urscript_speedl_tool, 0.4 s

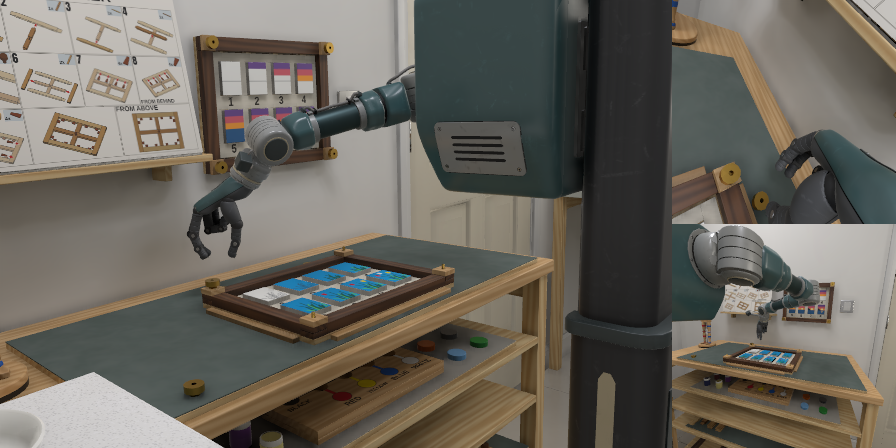R -224 256 1106, 1 100 1, -99 0 14, 35, tips 14 22 124, 24 72 125, 7 72 125, -10 40 66, -21 39 60. Base. Camera 357, -1 19 98, 100 4 0

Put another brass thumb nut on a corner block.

speedl(in_tool([-0.026, 0.006, 0.093, -0.02, 0.00, -0.88]), a=5)
rq_move(163)
set_thumb([0.000, 0.000, 0.000])
set_index([0.000, 0.000, 0.000])
set_middle([0.000, 0.000, 0.000])
set_ring([0.000, 0.000, 0.000])
set_little([0.000, 0.000, 0.000])
set_base([0.000, 0.000, 0.000])
